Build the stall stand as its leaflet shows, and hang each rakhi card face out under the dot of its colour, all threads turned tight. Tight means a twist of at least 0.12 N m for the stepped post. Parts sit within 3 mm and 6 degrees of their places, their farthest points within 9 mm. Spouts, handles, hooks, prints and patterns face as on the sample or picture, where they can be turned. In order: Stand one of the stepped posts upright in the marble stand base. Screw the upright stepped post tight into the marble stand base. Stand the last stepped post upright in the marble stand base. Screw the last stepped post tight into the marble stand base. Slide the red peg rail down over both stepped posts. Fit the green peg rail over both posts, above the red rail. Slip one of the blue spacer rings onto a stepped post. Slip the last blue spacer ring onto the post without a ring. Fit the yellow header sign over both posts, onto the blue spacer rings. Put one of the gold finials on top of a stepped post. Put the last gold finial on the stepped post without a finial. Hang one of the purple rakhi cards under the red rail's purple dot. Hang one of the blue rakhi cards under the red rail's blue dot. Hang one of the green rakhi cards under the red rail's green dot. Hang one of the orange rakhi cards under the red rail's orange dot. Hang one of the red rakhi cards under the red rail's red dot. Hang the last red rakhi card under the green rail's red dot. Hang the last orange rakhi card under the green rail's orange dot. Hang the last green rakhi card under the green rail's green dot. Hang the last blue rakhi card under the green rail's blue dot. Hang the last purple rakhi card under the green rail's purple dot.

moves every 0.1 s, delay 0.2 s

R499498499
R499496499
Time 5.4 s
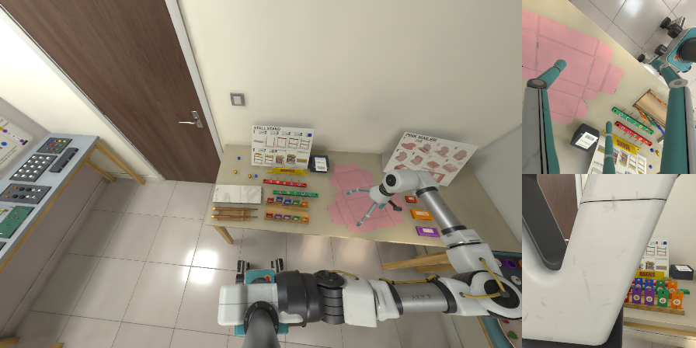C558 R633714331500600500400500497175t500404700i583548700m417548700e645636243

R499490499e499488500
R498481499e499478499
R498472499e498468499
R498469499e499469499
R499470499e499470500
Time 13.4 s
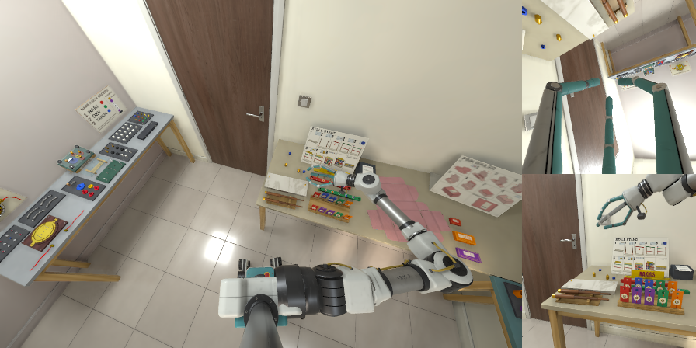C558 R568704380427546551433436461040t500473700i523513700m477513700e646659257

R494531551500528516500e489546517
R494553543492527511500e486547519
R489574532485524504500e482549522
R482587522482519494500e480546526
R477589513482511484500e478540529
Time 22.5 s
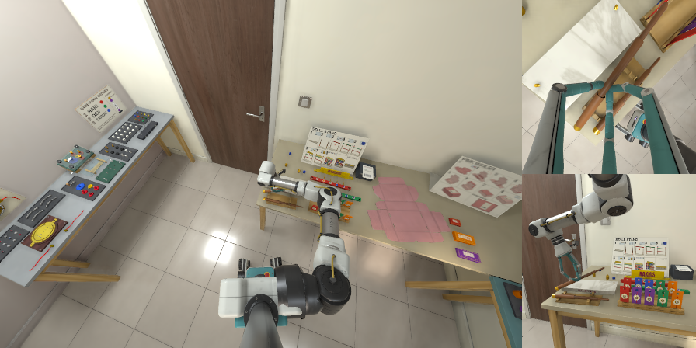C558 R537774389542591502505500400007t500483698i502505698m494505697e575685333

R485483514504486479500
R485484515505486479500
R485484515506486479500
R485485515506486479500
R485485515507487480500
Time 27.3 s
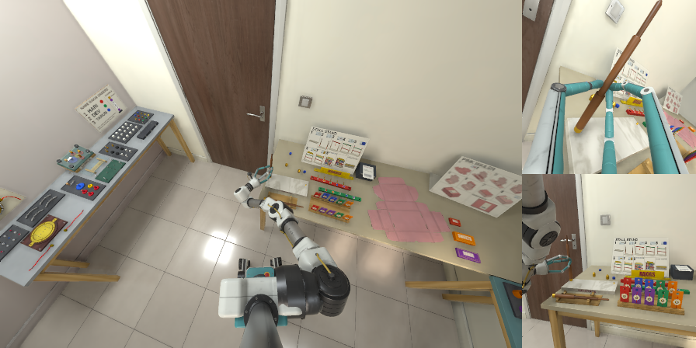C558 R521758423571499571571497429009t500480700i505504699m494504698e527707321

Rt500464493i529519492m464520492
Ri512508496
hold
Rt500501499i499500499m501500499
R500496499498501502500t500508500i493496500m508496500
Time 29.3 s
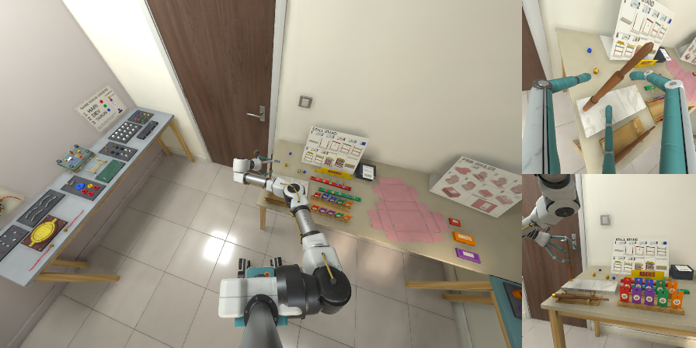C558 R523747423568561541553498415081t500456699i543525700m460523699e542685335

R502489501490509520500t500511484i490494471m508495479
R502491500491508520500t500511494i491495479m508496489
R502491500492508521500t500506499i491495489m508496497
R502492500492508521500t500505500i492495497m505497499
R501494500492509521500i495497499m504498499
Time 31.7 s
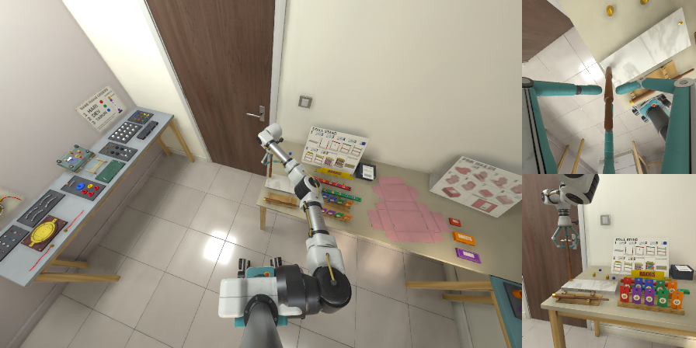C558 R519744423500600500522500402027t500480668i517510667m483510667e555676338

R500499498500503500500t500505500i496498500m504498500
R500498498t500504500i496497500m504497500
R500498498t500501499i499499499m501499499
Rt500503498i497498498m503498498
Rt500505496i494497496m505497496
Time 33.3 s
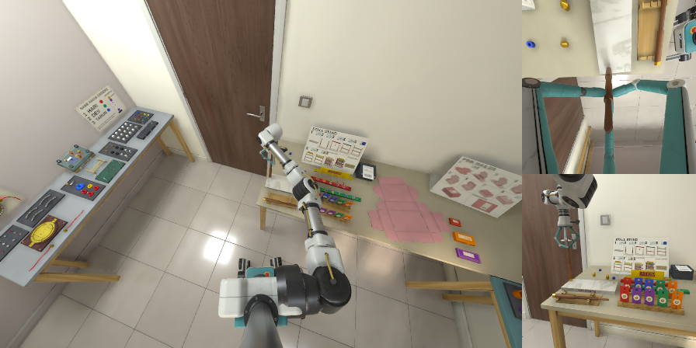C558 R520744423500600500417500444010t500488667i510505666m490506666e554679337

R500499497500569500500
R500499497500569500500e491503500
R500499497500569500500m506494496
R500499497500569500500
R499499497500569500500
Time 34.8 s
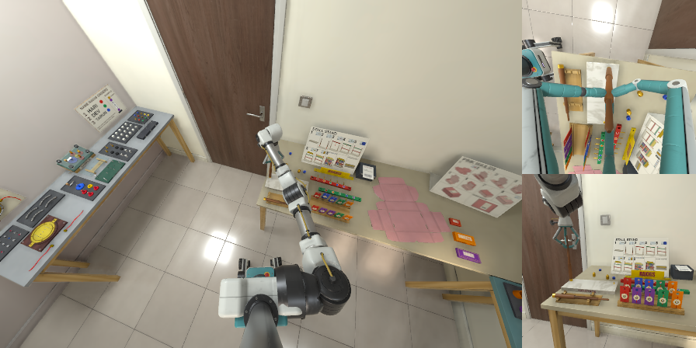C558 R520744423500600500571500570011t500489666i510506666m491507666e542686335

R499499497500570500500e489497501
R499499497500569499500
R499499497500569499500
R499499497500558500500t500503498i496498498m503497498
R499499497500539500500t500501500i500500501m501500500
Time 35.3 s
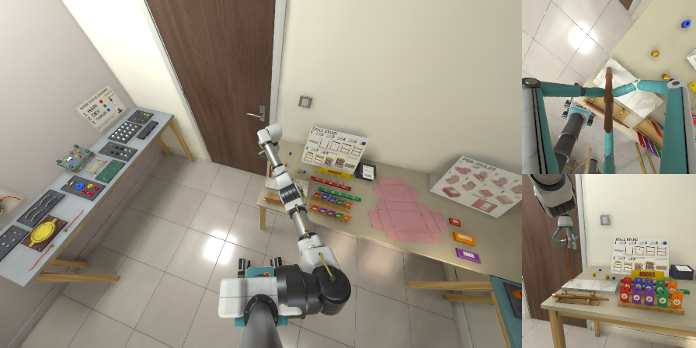C558 R520744423500600500598500479011t500488667i510506666m490505666e537686334

R499499497500508500500t500499500i501501500m499501500
R499499498500474500500t500499500i501501500m498501500
R499499498501448500500t500498500i502502500m497501500
R499498498501434500500t500497500m497501500e512499503
R499498498501430500500i502501500m498501500
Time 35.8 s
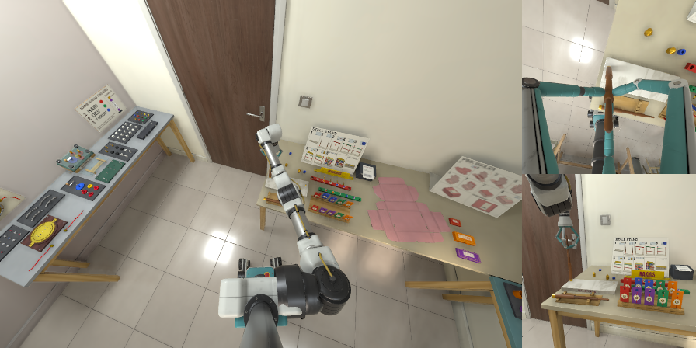C558 R520744423500600500590500456014t500486667i511507667m489506666e535685334

R499498498500429500500i502501500m498501500
R499499498500428500500m499501501
R499499498500428500500m499501501
R499499498500428500500
R500498498500428500500e513493504
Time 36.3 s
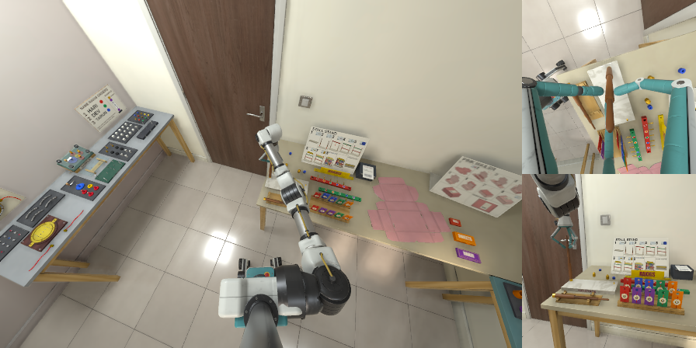C558 R520744423500600500585500552020t500483667i514508667m486508667e540686334

R499498498500428500500m499500500
R500498498500429500500
R499498498500429500500
R499498498500428500500
R499499498500428500500
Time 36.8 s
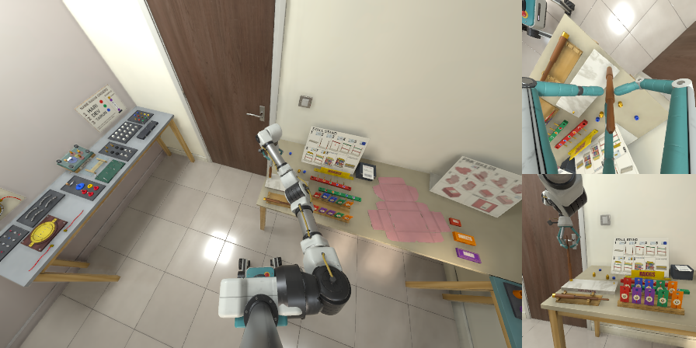C558 R520744423500600500499500600021t500483667i514508667m485508667e545685335

R499499498500428500500
R499499498500429500500
R499498498500428500500
R499498498500428500500
R499498498500428500500e507488503
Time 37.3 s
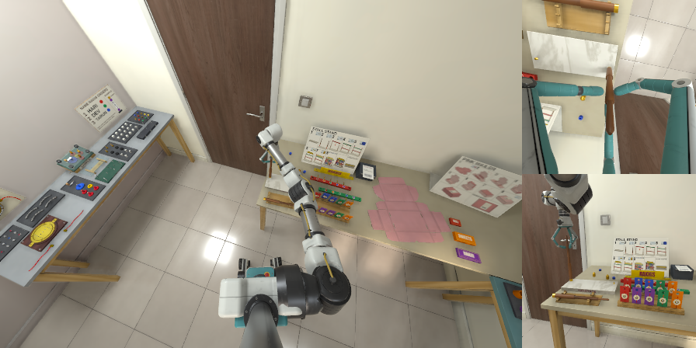C558 R520744423500600500414500551021t500483667i514508667m485508667e549683336

R499499498500429500500
R499498498500429500500
R499499498500428500500
R500499498500428500500
R500499498500428500500
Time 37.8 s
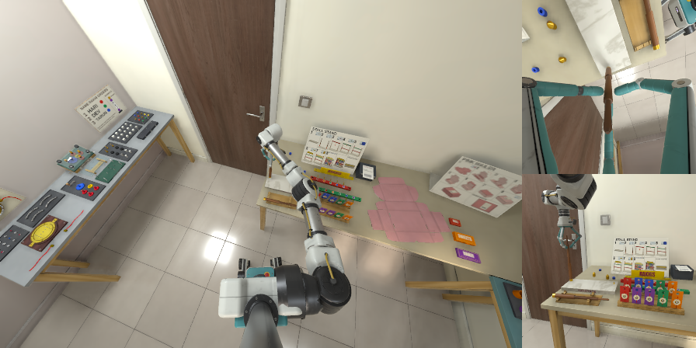C558 R520745423500600500412500453021t500483667i514508667m485508667e553680337

R499498498500428500500
R499498498501428500500
R499498498501428500500
R499499498500440500500t500504500i496498500m504498500
R499499499500460500500
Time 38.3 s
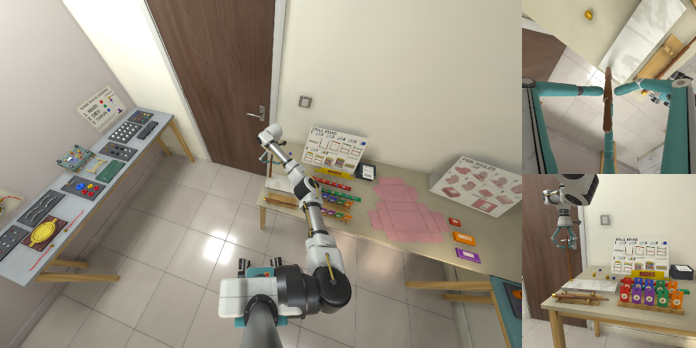C558 R520745423500600500505500400021t500483667i514508667m485508667e556677338

R498499499500480500500t500504500m504498500
Rt500500499i500499500m501500500
Rt500502498i497498498m503499498
Rt500504497i496497497m504498497
Rt500502499i498499498m502499498
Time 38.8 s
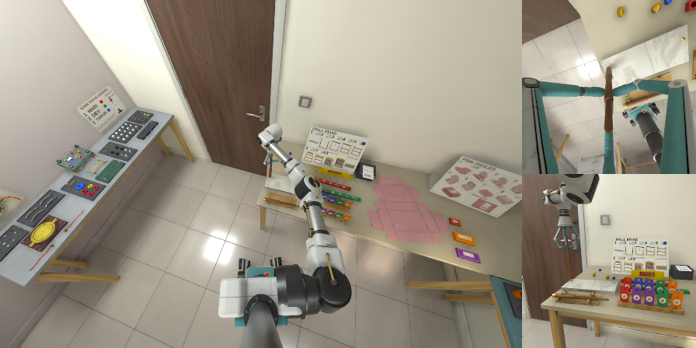C558 R520745424500600500540500408014t500486667i511507667m489507667e555676338

Rt500502499i498499499
R500498497500504500500t500503499i496498498m503498499
R500498497500523500500
R499498498500545500500t500504499i495497498m504497498e497500500
R499498498500561500500
R499498498500568500500
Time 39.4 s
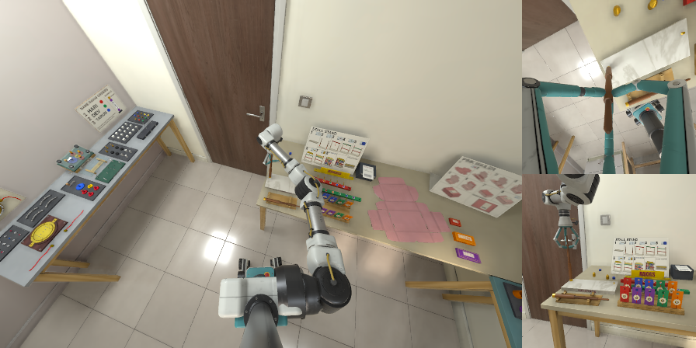C558 R520745423500600500527500404011t500487666i510506666m490506666e556676338

R500498498500571500500t500505498
R500498498500572500500t500505497i494497497m505497497
R500498498500572500500t500506497m506496497
R500499497500572499500i493496496m506496496
R499499497500572499500
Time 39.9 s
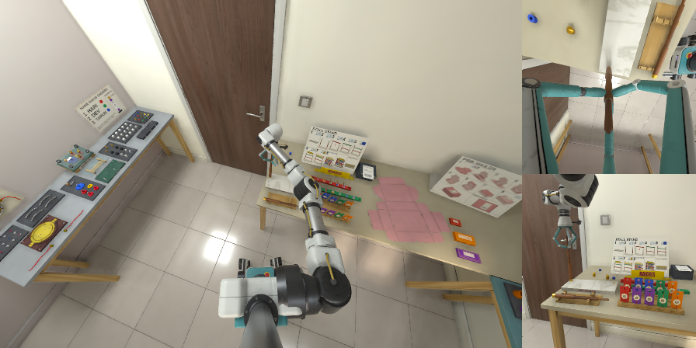C558 R520744423500600500436500423011t500488666i510506667m490506666e555678337

R499498497500572500500
R500498497500572500500
R500498497500572500500e492502499
R500498497500572500500
R500498497500571500500
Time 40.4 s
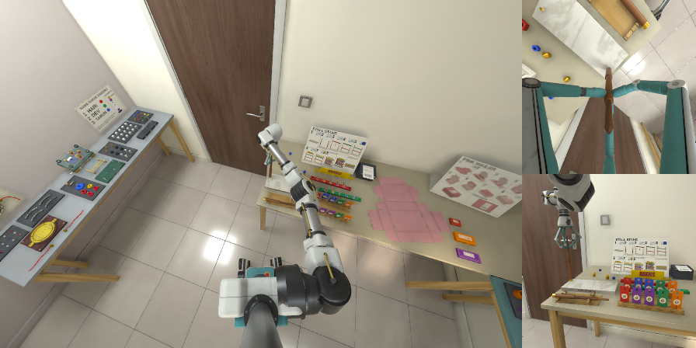C558 R520744423500600500401500515011t500488666i509506666m490506666e551681336

R500499497500571500500
R499499497500572500500
R499499497500572500500
R499499497500572500500
R499499497500572499500
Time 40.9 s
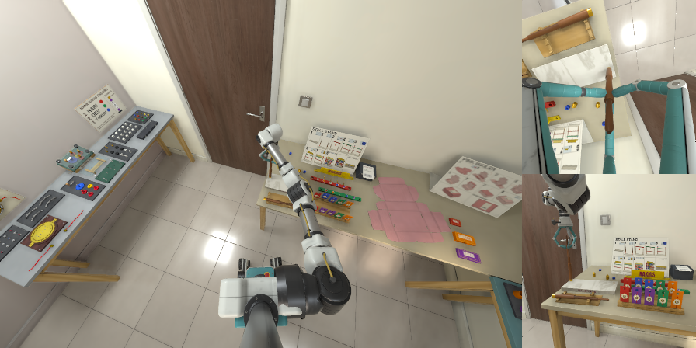C558 R520745423500600500462500592011t500489666i510507667m490507666e548683336

R499499497500572499500
R499499497500572499500
R499499497501571500500
R499499497501571500500e491501500
R499499497500572500500
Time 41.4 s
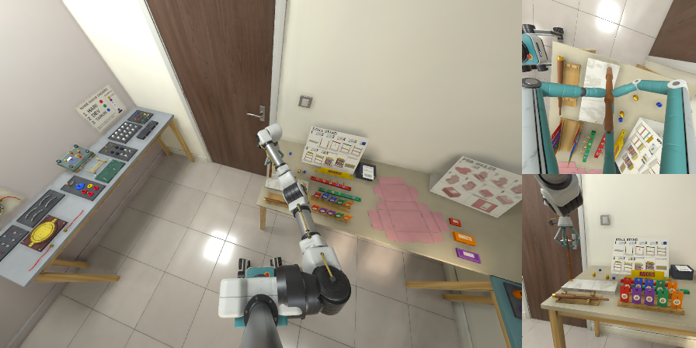C558 R520745423500600499559500580011t500489666i510506667m491507666e542685335

R499498497500572500500
R499499497500572500500
R499499497500572499500
R499499498500568499500t500504498i494497497m504496498
R499499498500551499500t500501499i498499499m501499499
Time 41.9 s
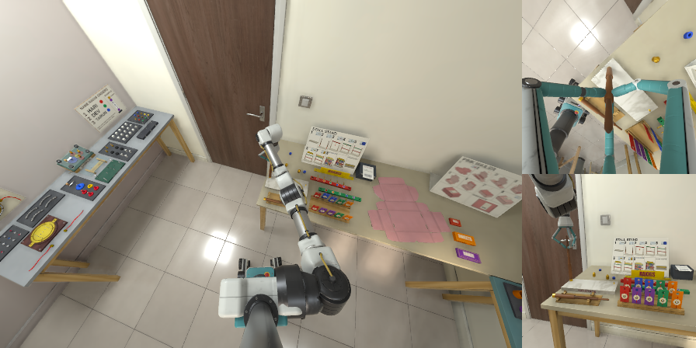C558 R520745423499600500600501491011t500488666i510506667m491506666e538686334

R499498498500526500500t500499500i500501500m500501500
R499498498501490500500t500499500i501501500m499501500
R499498498501460500500t500498500i502501500m498501500e509500502
R499499498501439500500t500498500i502501500m497501500
R500499498500431500500t500497500i503501500
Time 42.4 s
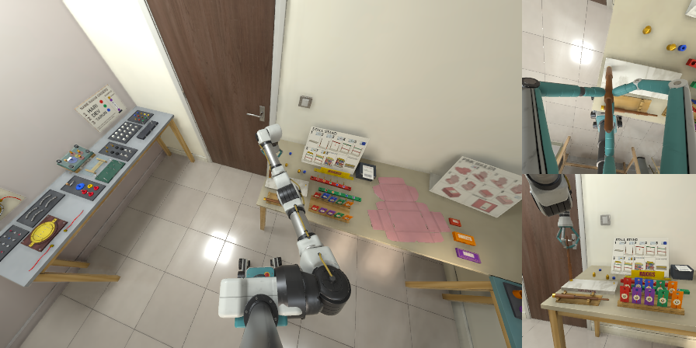C558 R520745424500600500587500450014t500486667i512507667m490507666e535686334

R499499498500429500500t500498500m497501500
R499498498500429500500
R499498498500428500500m498500501
R499498498500428500500t500499501
R500499498500428500500i500501501m499500501e513493504
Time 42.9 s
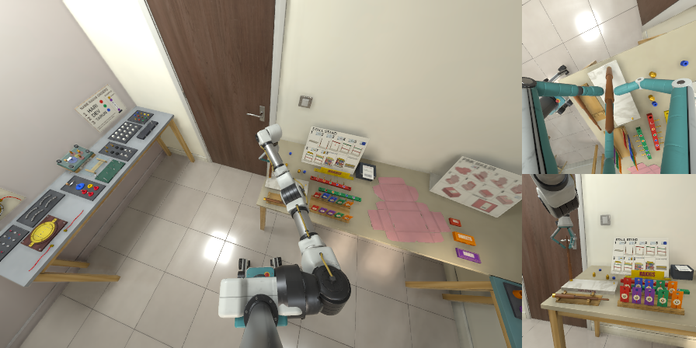C558 R520745424500600500590500543020t500483667i515508667m486509666e540686334

R499499498500428500500
R499498498500429500500
R499498498500429500500
R499498498500429500500
R499499498500428500500
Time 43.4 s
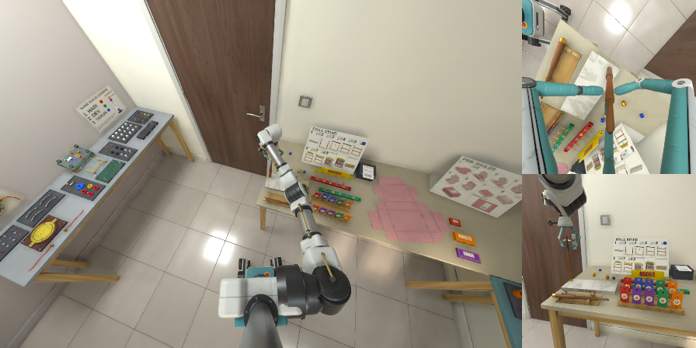C558 R520745424500600500509500600022t500483668i515509668m485508667e545685335

R499499498500428500500
R499498498500428500500
R500498498500428500500
R499498498500428500500
R499499498500428500500e508489503
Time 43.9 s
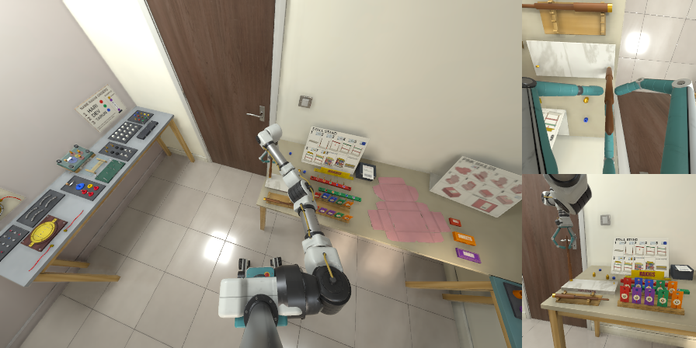C558 R520745424500600500420500560022t500483668i515509668m485508667e549683336

R499499498500429500500
R500498498500429500500
R499498498500429500500
R500499498500428500500
R499499498500428500500
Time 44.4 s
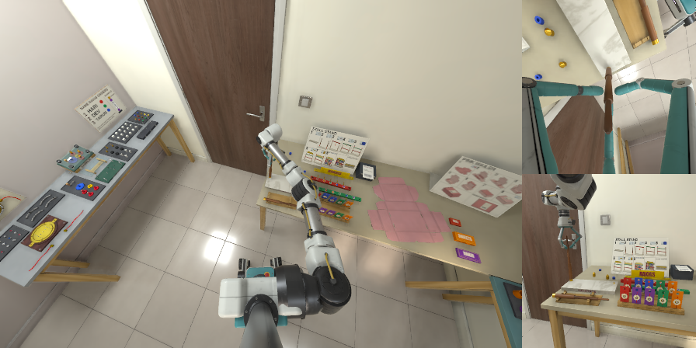C558 R520745423500600500407500462022t500483668i515509668m485508667e552680337

R499499498500428500500
R499498498500428500500
R499498498500428500500
R499498498501432500500t500503500i497498500m502499500
R499498498501449500500t500505500i495497500m504498500
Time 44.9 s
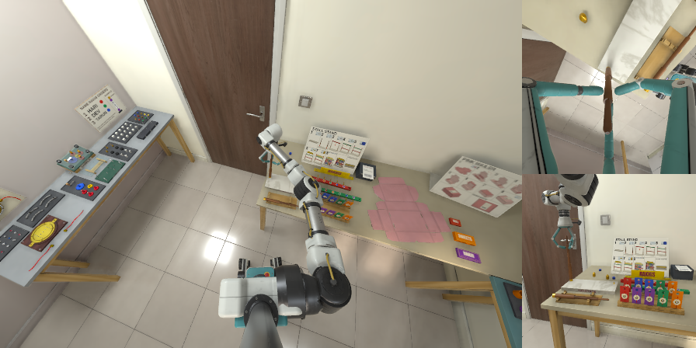C558 R520745423500600500485500401022t500483668i515509668m485508667e554677338

R499499498500470500500t500505500
R499499498500487500500t500501499i499499499m501500499
Rt500502497i498498497m502499498
Rt500505496i495497495m505497496
Ri494496496
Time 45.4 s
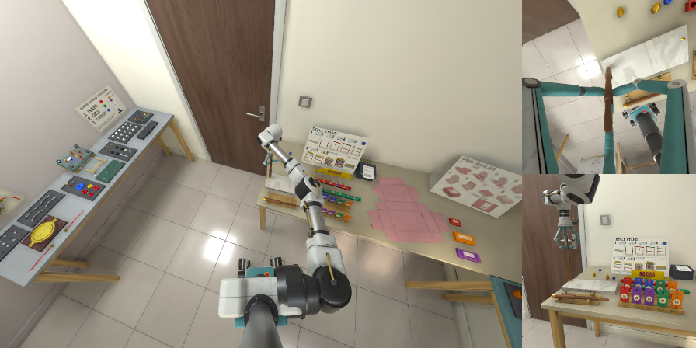C558 R520745423500600500540500408014t500486668i511507668m489507667e556676338

Rt500504499i496498499m503498499
Rm503498499
hold
Rt500504498i496497498m504497498
R499498498
Rt500505498
hold
Ri495497497m504497497
Rt500505497
Rm505497497
hold
R499498497500512500500
R499498497500534500500i494496497m505496496e497499500
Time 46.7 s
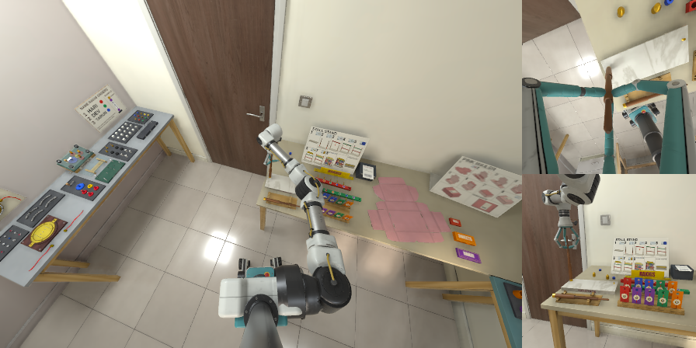C558 R520745423500600500540500408011t500487667i510506667m491506666e556676338

R499498498500554500500
R499498498500566500500t500506497m505496496
R499498498500570500500
R500498498500572500500
R500498498500572500500
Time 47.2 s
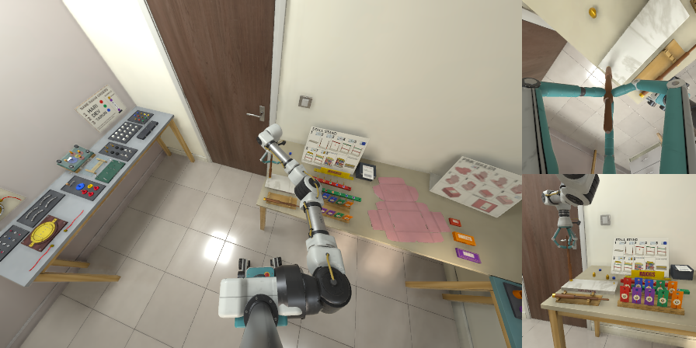C558 R520745423500600500482500402011t500487667i510505667m491506665e555677338

R500498497500572500500
R500498497500572500500
R500498497500572500500e494503500
R500498497500572500500
R500498497500572499500m506495495
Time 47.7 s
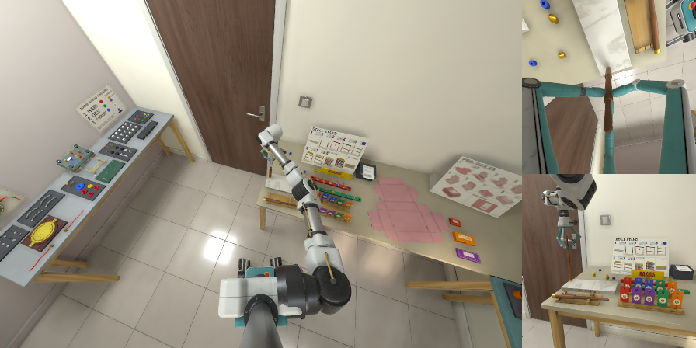C558 R520745423500600500403500474011t500488667i509506667m490506666e553681336

R500498497500572500500
R500498497500572500500
R500498497500572500500
R500498497500572500500
R500498497500572500500
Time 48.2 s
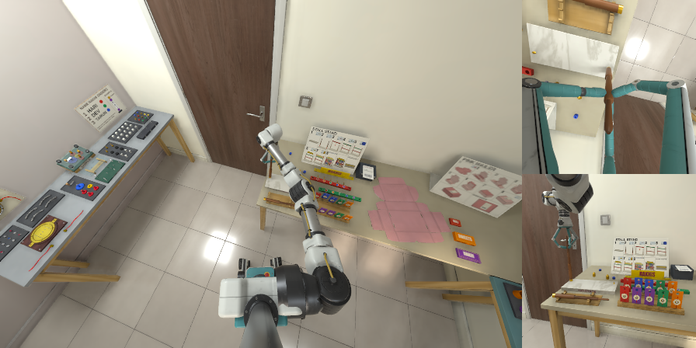C558 R520745423500600500421500562011t500488667i509506667m490507666e550682336

R500498497500572500500
R500498497500571499500t500504498m507494495
R499498497500571499500
R499498497500572499500e490501498
R499498497501572500500
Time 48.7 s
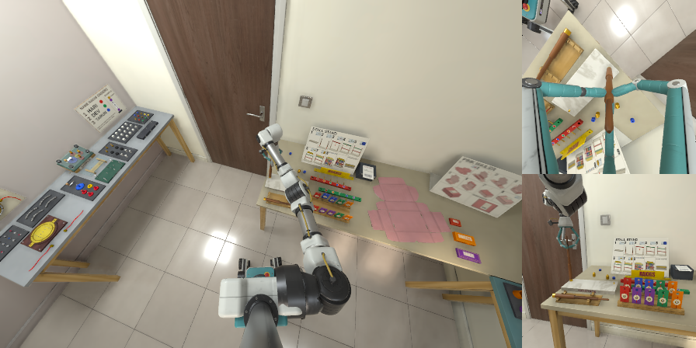C558 R520745423500600499512501599011t500488667i510506667m491507665e545684335

R499498497501572500500
R499498497501572500500
R498498497500572500500i492497496m505494496
R498498497500571499500
R499498497500571499500
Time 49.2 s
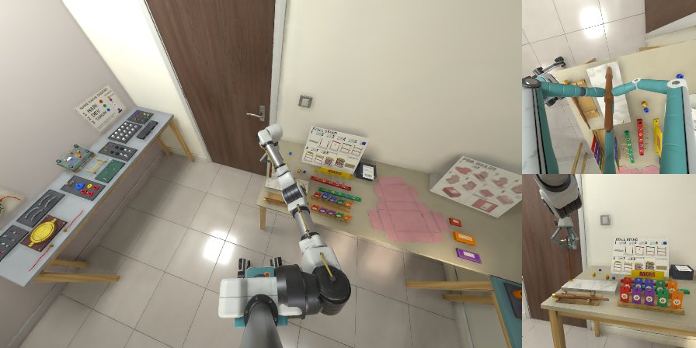C558 R520745423499600500591500541011t500488667i511505667m491506665e541686334

R499498497500571499500
R499498497500561500500t500502499i496499498m503498498
R499498498500540500500t500501500i500500501m500501500
R499498498501508500500t500499500i501500500m499501500
R499498498501474499500t500498500i501501500m498501500e507496502
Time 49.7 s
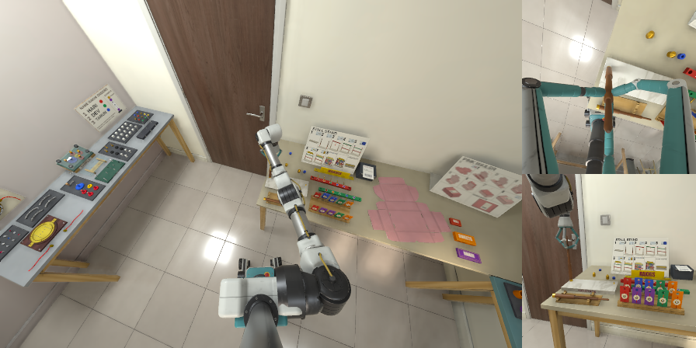C558 R520745423500600500586500449011t500487667i511505667m491506665e536686333

R499499498501448499500t500498499i502501499m498501500
R500499498500435500500t500497500i502501500m497501500
R499499498500430500500t500498500i502501500m498501500
R499498498500429500500i502501500m498501500
R499498498500428500500i501501500m498501501
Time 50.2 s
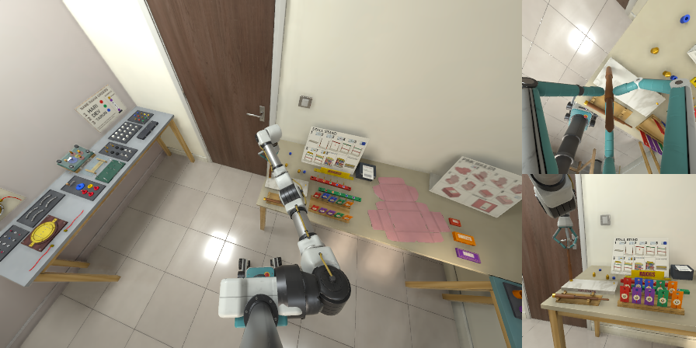C558 R520745423500600500600500494018t500484667i514507667m488507665e538687334

R499498498500428500500i501501500m498501502
R500499498500428500500i500501500
R499499498500428500500t500499500
R499499498500428500500e512492505
R499498498500429500500
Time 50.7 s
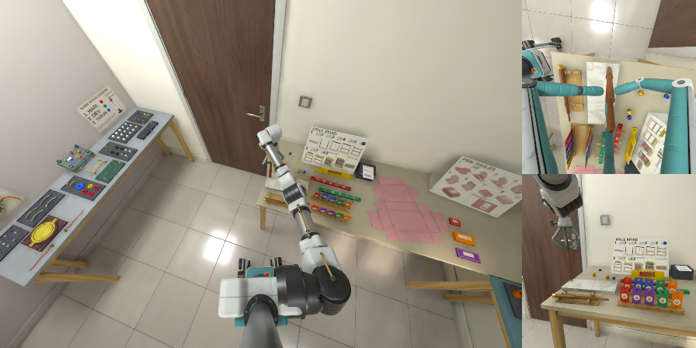C558 R520745423500600500557500582021t500483667i515508667m486509667e542686335

R500498498500429500500
R500498498500429500500
R499499498500428500500
R499499498500428500500
R499498498500428500500
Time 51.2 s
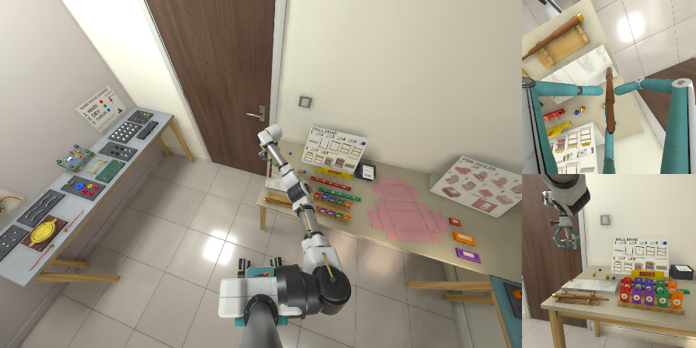C558 R520745423500600500459500591022t500482667i515508667m486509667e547684336

R499498498500428500500
R499498498500428500500
R499499498500428500500
R499499498500429500500
R499498498500429500500e506488503
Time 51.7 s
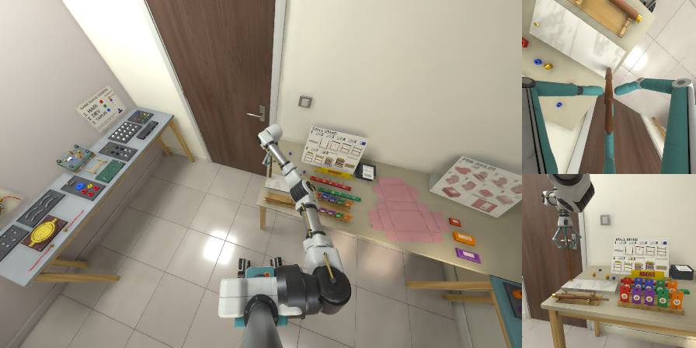C558 R520745423500600500401500512022t500482667i515508667m486509667e551682337

R499498498500428500500
R500498498500428500500
R499499499501428500500
R499499498501428500500
R499499498500428500500
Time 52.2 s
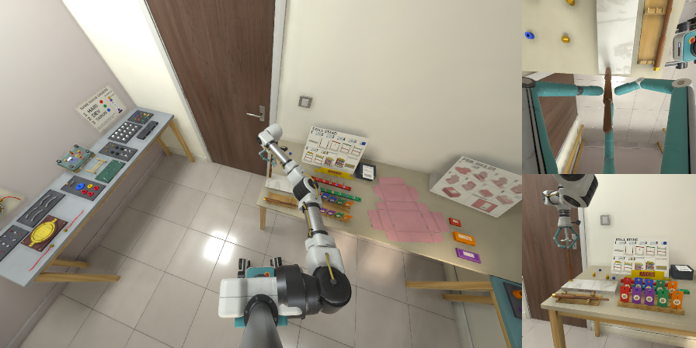C558 R520745423500600500438500421022t500482667i515508667m486509667e554678337

R499498498500429500500
R499498499500440500500t500505500i496498500m504497500
R499498498500460500500
R500499498500479500500i496498500
Rt500500499i499500499m500500499
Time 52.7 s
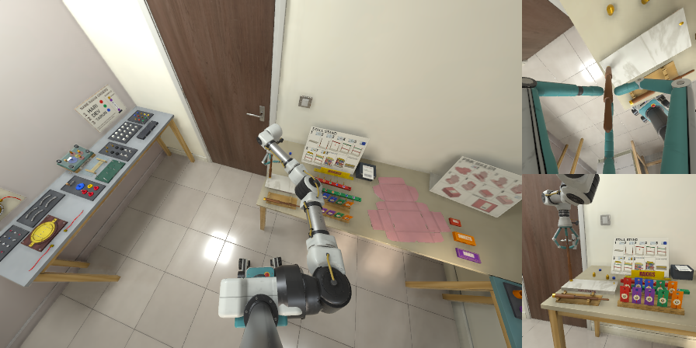C558 R520745423500600500529500404017t500485667i513508667m487508667e556676338

Rt500503498i497498498m503499498
Rt500505496i494496496m506497496
Rt500507496i493496496m507496496
Rt500507497m507496497
R499498498501504500500i494496497
R499498498501523500500
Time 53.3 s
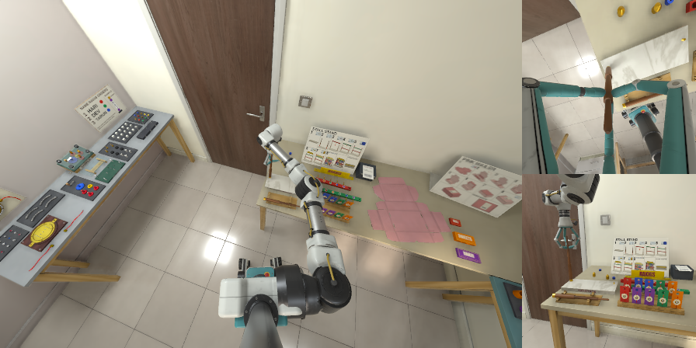C558 R520745423500600500540500409011t500487666i509506666m490506666e556676338

R499498498500545500500
R499498498500562500500e494502500
R499498498500569500500
R500498498500571500500
R500498498500572500500i493497496m505494496
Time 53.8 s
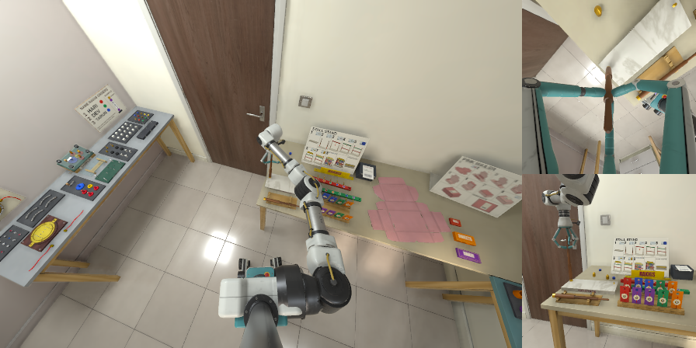C558 R520745423500600500492500400011t500488666i510505666m491506666e555677338

R500499498500572500500
R500499497500572499500
R500499497500572500500
R500498497500572500500
R500498497500572500500
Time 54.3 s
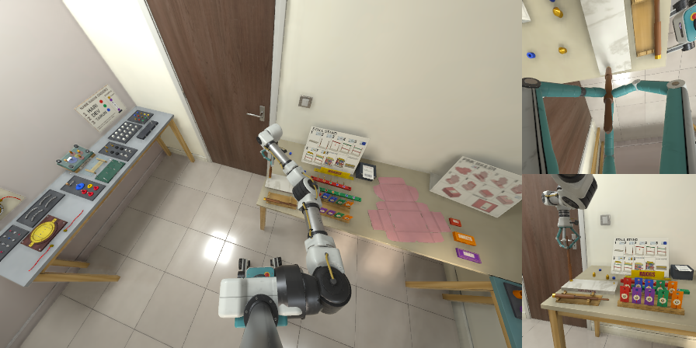C558 R520745423500600500411500455011t500488666i509506666m490506666e554679337

R500499497500572500500e490503500
R500499497500572500500
R500499497500572500500
R500499497500572500500
R500499497500572500500
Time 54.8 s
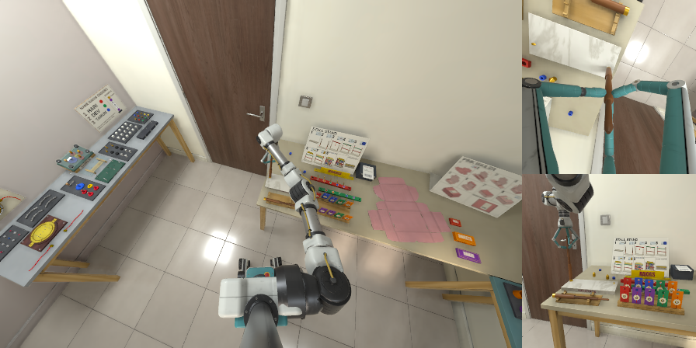C558 R520745423500600500415500553011t500488666i509506666m490507666e551682336

R500499497500572500500
R500498497500572500500
R500498497500572500500e489501499
R499499497500572500500
R499499497500572500500
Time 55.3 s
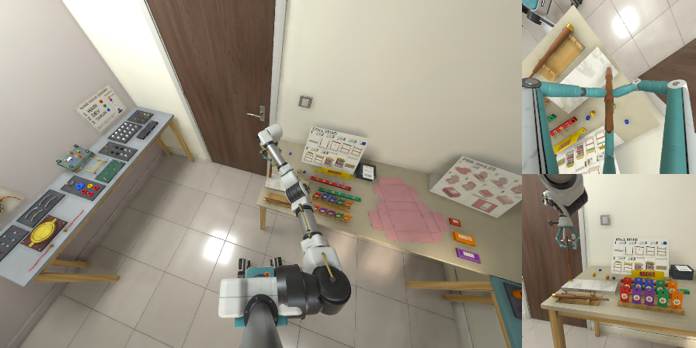C558 R520745423500600500502500600011t500489666i510507666m490507666e546685335

R499499497500572499500
R499499497500572499500
R499498497500572499500
R499498497501571500500
R499499497501571500500e491500499
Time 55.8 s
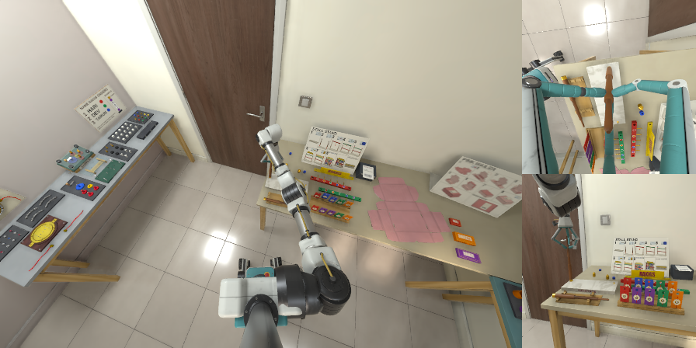C558 R520745423500600499587500550011t500488666i510506666m491506666e541685334

R499499497501572500500
R499499497500569500500t500504497i494497497m504496497
R499499497500551500500t500501499i498499499m502499499
R499498497500526499500t500499500i501500500m499500500
R499498498500491499500i501501500m499501500
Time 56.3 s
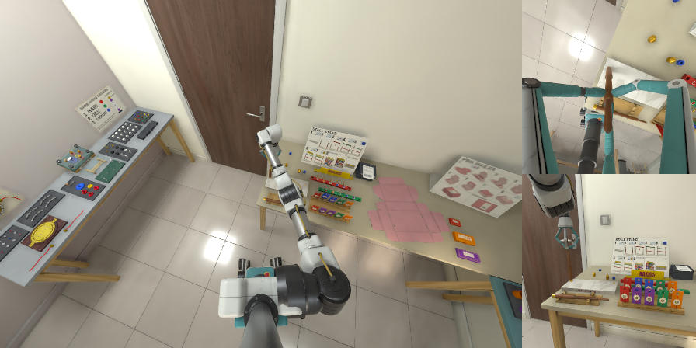C558 R520746423499600500589500454011t500487666i510506666m491506666e537687334

R499498498500462500500t500499500i501502500m497501500
R499499498501443500500t500498500i502502500
R499499498501435500500t500497500m497501500e513500503
R499499498500433500500m498501500
R499498498500432500500i501500500m498501501
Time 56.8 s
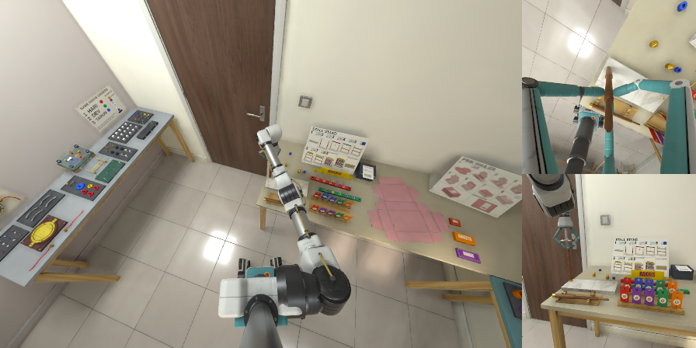C558 R520745423500600500598500481016t500485667i513508667m488507666e537686334

R499498498500432500500m498501501
R499499498500432500500i501501501
R500499498500432500500t500500501
R499498498500432500500
R499498498500432500500i501500500
